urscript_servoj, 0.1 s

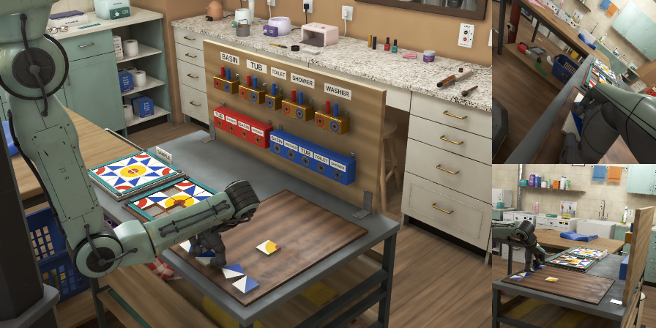R joints 33 1 97 39 -105 -96, 431 -88 9, 1 2 -100, 34 94 2, 26, tips 22 25 129, 22 87 131, 8 52 90, -13 49 79. Torso joints 767. Base. Camera -563 -786 893, 78 44 -45, 48 -88 -4
servoj([0.5844, 0.0224, 1.6878, 0.6729, -1.8243, -1.6701])
rq_move(198)
set_thumb([0.022, 0.025, 0.129])
set_index([0.022, 0.087, 0.131])
set_middle([0.008, 0.052, 0.090])
set_ring([-0.013, 0.049, 0.079])
set_torso([0.767])
set_base([0.000, 0.000, 0.0000])

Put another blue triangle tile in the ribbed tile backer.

rq_move(233)
set_thumb([0.022, 0.028, 0.128])
set_index([0.022, 0.083, 0.130])
set_middle([0.008, 0.052, 0.088])
set_ring([-0.013, 0.049, 0.078])
set_base([0.000, 0.000, 0.0005])
